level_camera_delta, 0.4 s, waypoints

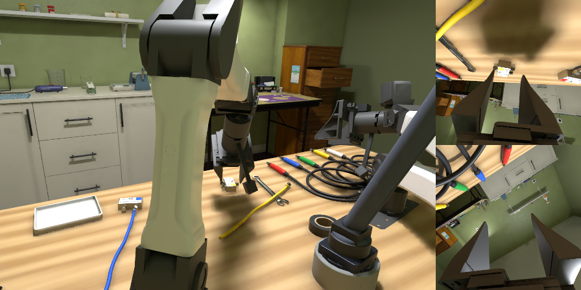R 311 238 803, -66 24 71, -74 -34 -58, 75. L 41 311 680, -6 82 57, -99 1 -11, 46. Camera 363, 1 31 95, 100 -2 0

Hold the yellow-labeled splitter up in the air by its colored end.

L503509510498500501500
